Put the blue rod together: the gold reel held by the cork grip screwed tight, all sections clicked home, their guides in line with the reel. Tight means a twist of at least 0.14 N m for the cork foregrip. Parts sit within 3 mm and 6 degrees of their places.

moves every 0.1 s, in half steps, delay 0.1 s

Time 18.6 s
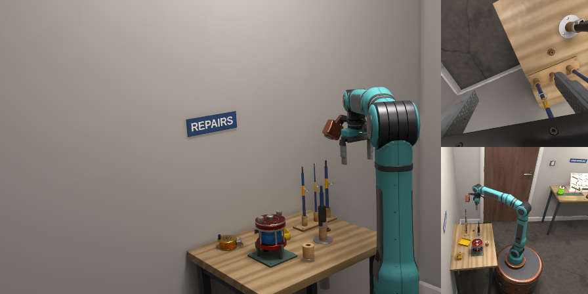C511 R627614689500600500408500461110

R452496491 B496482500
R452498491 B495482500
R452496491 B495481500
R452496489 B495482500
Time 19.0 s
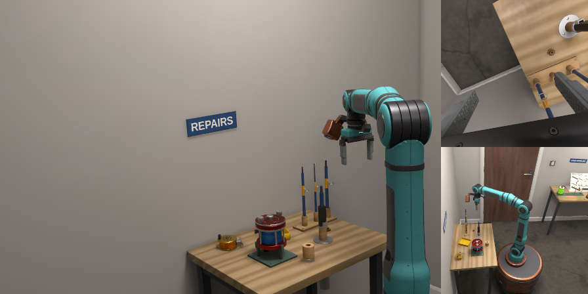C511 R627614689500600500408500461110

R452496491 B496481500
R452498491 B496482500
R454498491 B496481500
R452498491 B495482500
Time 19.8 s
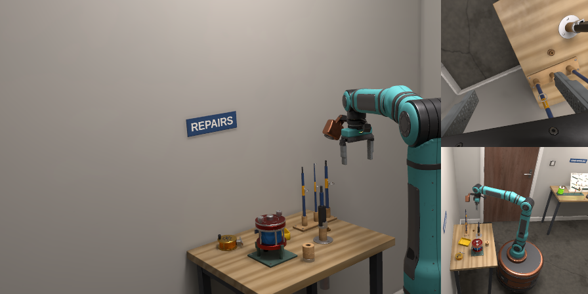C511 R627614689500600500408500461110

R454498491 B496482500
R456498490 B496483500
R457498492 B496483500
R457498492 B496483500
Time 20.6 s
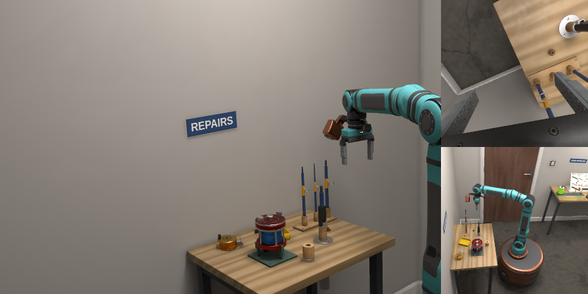C511 R627614689500600500408500461110

R463498493 B496486500
R463498493 B497486500
R465496492 B497487500
R467498494 B497487500
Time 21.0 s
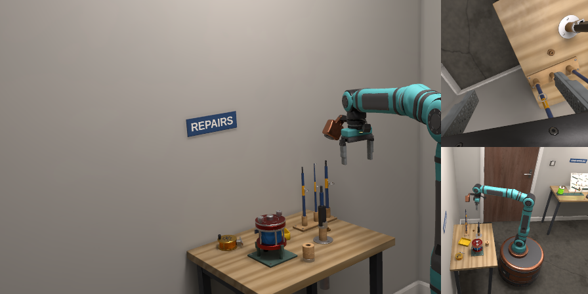C511 R627614689500600500408500461110

R469498493 B497488500
R469498493 B497488500
R472498495 B497489500
R474498494 B497490500
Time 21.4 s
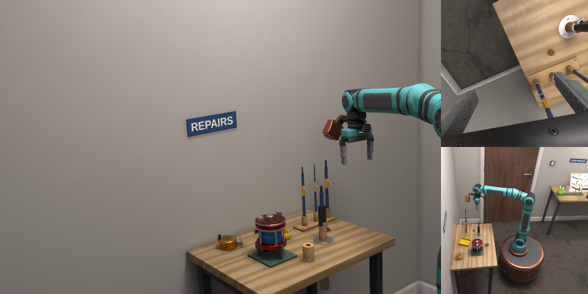C511 R627614689500600500408500461110

R476498494 B498491500
R476498494 B498491500
R478498495 B498492500
R480498495 B498493500
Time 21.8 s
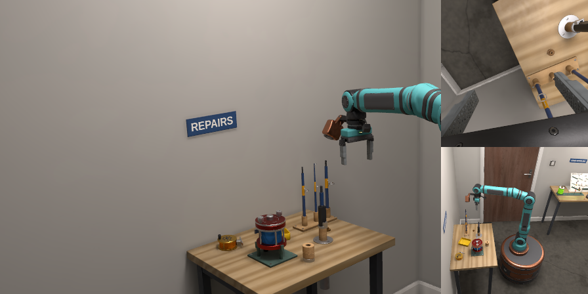C511 R626614689500600500408500461110

R482498494 B499493500
R484498496 B499494500
R489498497 B499495500
R491496496 B499496500
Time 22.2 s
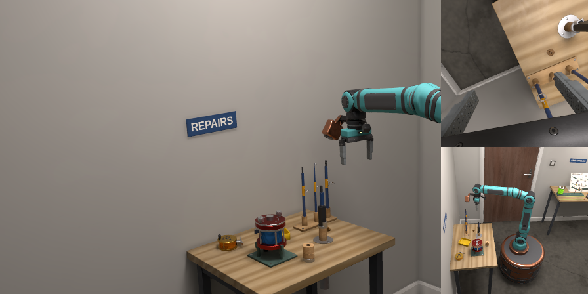C511 R626614689500600500408500461110

R491496496 B499497500
R493498498 B499497500
hold
R498498499
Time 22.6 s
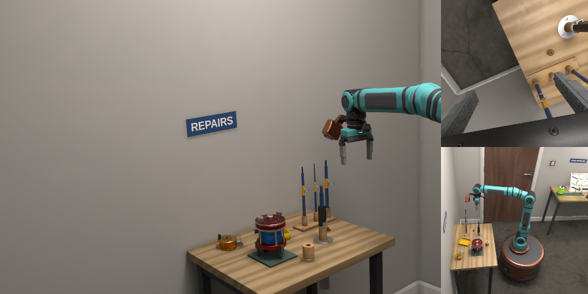C511 R626614689500600500408500461110

hold
hold
hold
R480502495500508500500
R454508489500516500500
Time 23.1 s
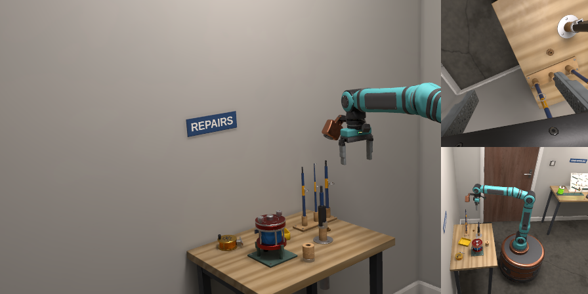C511 R626614689500600500408500461110

R415520482500528500500
R384526476500538500500
R361532471502546500500
R350534470502552500491
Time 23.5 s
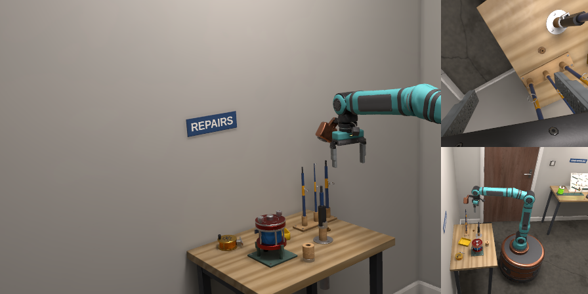C511 R615617687500600500404500473110

R346536469502554501500
R344538469502554501485
R344538469502552501500
R344538469502552501492
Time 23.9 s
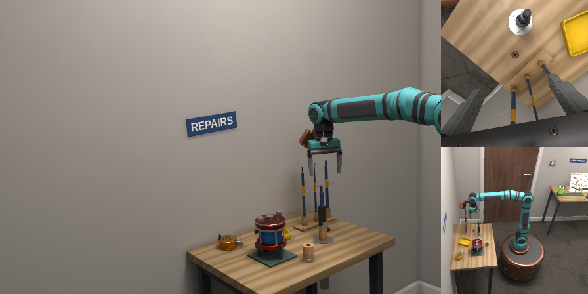C511 R591623682501600501400501502094

R346542469500552502500
R346544469500552502500
R348546468500552502500
R348548468500552502500
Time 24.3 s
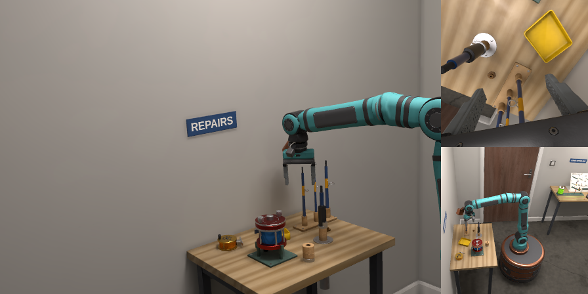C511 R566630677501600501405501530086

R350552468499552502500
R350556468499552502497
R354560469499552502497
R354562469499552502500
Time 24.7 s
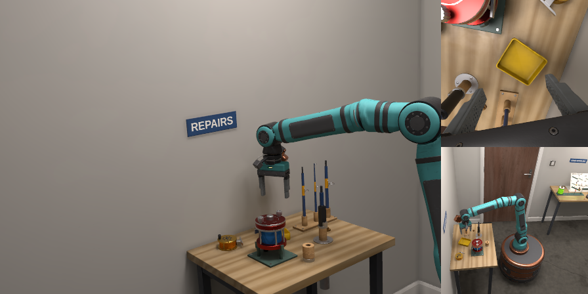C511 R542638671501600501417500556085

R356564470499554502500
R358566470499554502500
R363566471499554502500
R371564471500552502500
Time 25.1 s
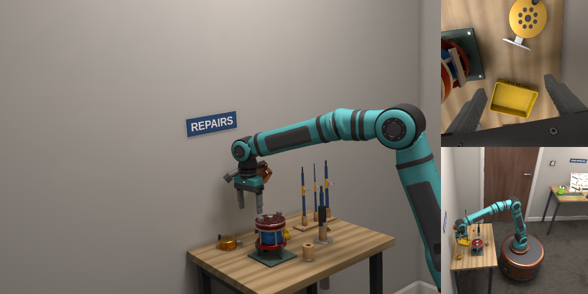C511 R515650665501600500441500581083

R397556476500542502500
R425542482500532502500
R458524490500520502500
hold
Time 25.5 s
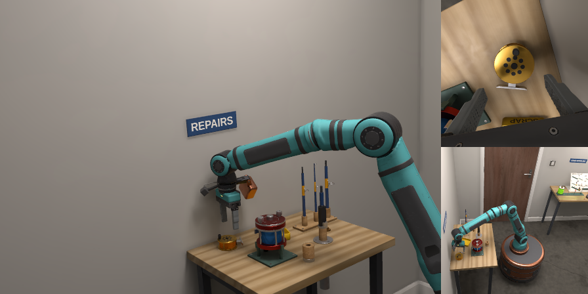C511 R500659662501600500459500591083

hold
R501498498498500500500
R501498498
hold
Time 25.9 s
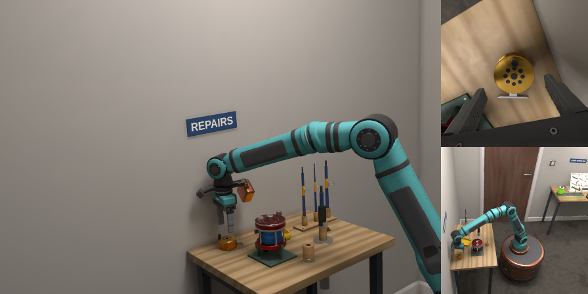C511 R497660661500600500464500593083

R502498500
hold
hold
R506494499
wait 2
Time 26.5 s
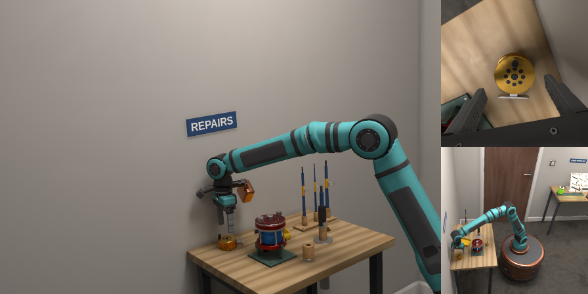C511 R497660661500600500463500593083

hold
R502496500
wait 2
R502518500
R502542500
R502566500
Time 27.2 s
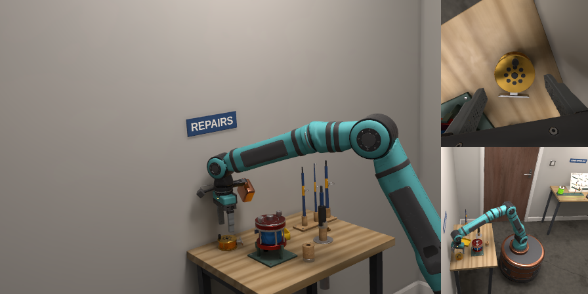C511 R498660661500600500463500593083

R500574500
R502572500
R502564500
R502544500
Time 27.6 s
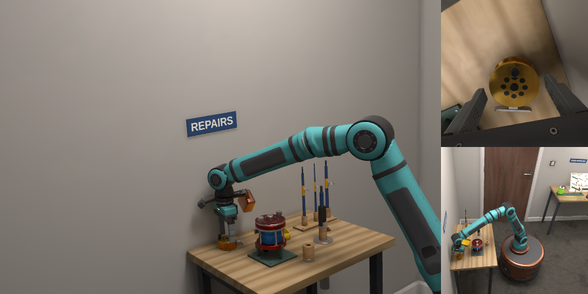C511 R498673661500600500463500593083

hold
hold
hold
R501496498502500500460
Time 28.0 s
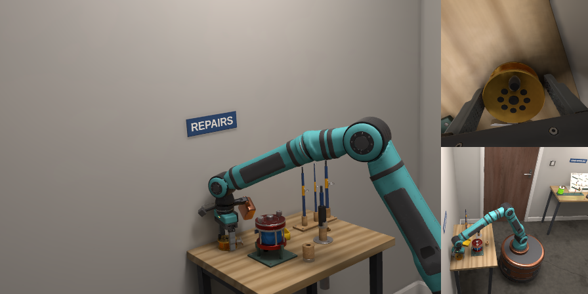C511 R498677661500600500463500593083

R501496498502500500460
R501496498500500500460
R502496500500500500490
R502496500500500502490
R502496500500500502490
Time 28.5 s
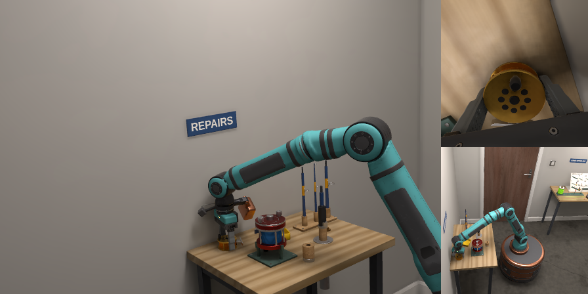C511 R497677661500600500463500593071

hold
hold
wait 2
R509478502502498501500
R517456504504494507500
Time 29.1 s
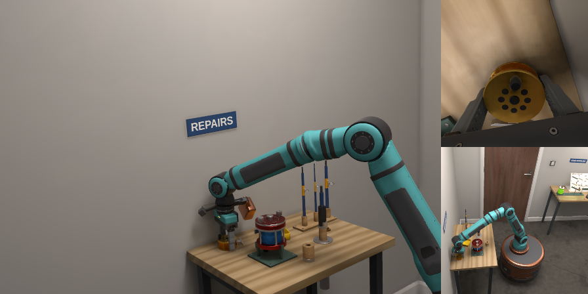C511 R498677661500600500463500593071

R544424512508482516500
R570400517511470526500
R594384520510462531500
R605376515507458529500
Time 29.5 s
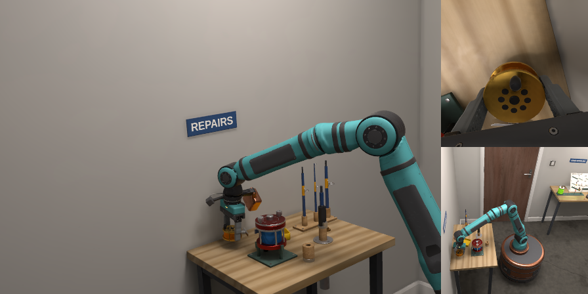C511 R506664664488599504452491587071

R609376508502458524500
R611376499499460521500
R613376492494462518500
R613376484492462517500
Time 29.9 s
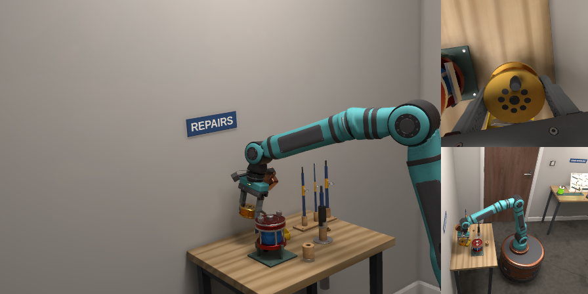C511 R521647665476597500437484576071

R613376475490464517500
R614378469491464521500
R614380461492466525500
R614382453495468530500
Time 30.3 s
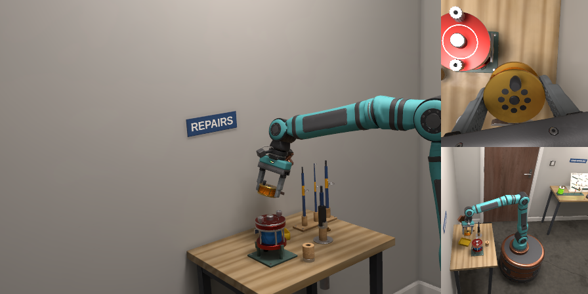C511 R539628662467594490425480563071

R611388443499468535500
R611392433503468543500
R610404423507468552500
R610418412511468559500
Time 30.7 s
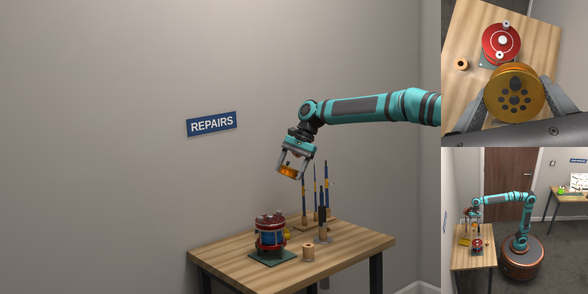C511 R557610653452586481420465549071

R612448404519468565500
R609482400522466571500
R597532411527466574500
R584576431530464577500
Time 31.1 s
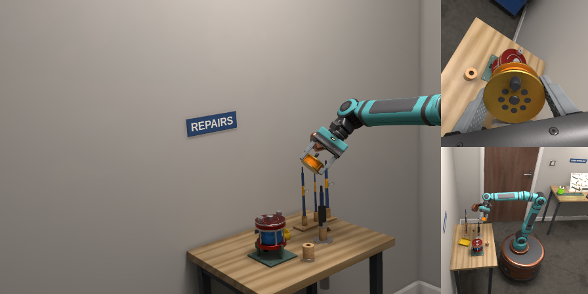C511 R575603638428565477431434530071

R567610462534462578500
R557628488537462579500
R548632509536462576500
R541630525535462572500
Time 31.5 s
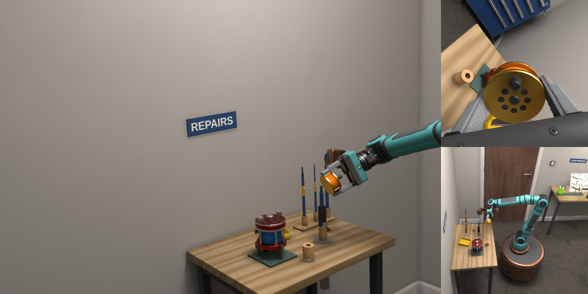C511 R586620632411534469463407504071

R537624534531460564500
R535618541529460557500
R531602540524464547500
R525582533518470537500
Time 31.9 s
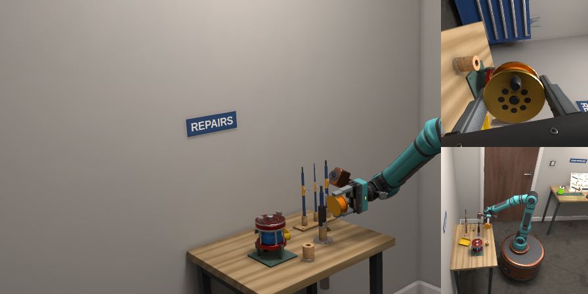C511 R593642639413506452503402482071

R516554523512478524500
R509530512
hold
hold
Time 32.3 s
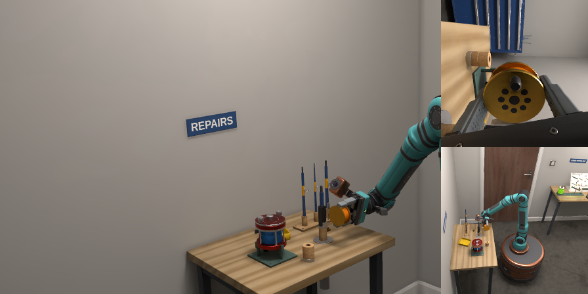C511 R595649642417500444515404478071

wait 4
R498498499
hold
R497498497
hold
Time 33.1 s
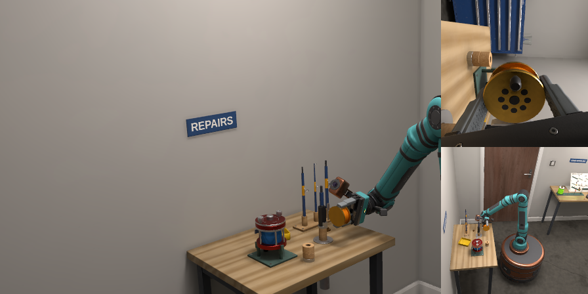C511 R595649642417500444515404478071

hold
hold
R500498500
R499500502
R496500507
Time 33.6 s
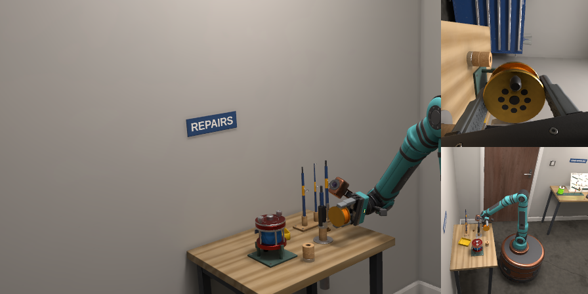C511 R594649642417500444515404478071

R493502512
R490502517
R489504515
R489504513
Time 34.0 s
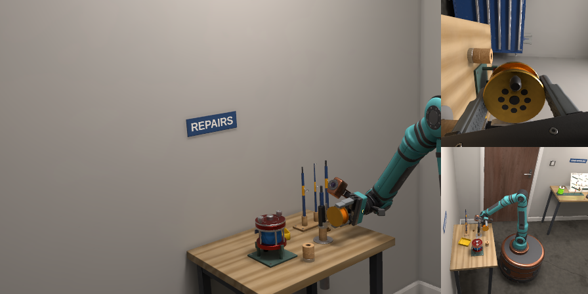C511 R593650644417500444515404478071

R494508508
R497510503
R500514500
R500516498
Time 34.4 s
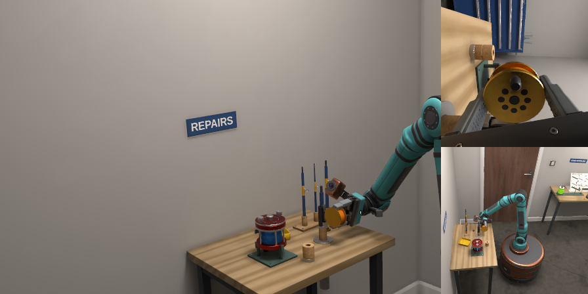C511 R592651646417500444515404478071

R500512498
hold
hold
R498510500495500495500
hold
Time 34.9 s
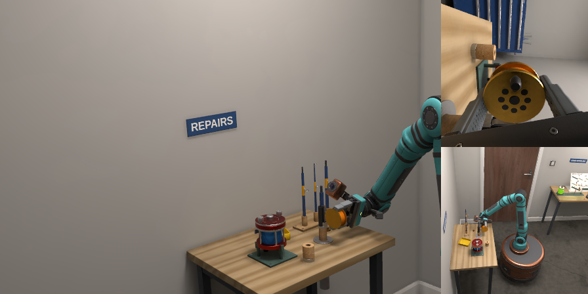C511 R592652645417499444517404476071

hold
R500498500
R502490500
R501486498
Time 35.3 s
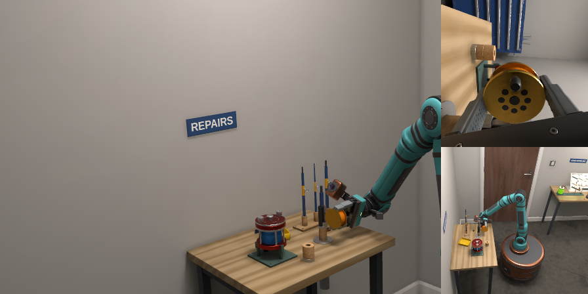C511 R592652645418499443517404477071

R501486498
R500490498
R498496500
R499504502
